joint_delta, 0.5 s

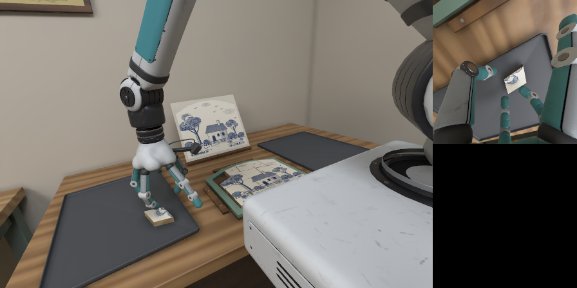R joints -34 27 115 -1 38 -66, 456 270 59, 1 -1 -100, -19 98 -1, 59, tips 0 -37 147, 112 -36 129, 22 30 147, -22 30 147, -113 -37 129. Torso joints 692. Base. Camera -8 317 341, 86 -38 -34, -43 -90 -9

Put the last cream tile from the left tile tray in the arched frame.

R470527480505495482500t500501500i500500500m500500500r500500500l501500500 B500500500
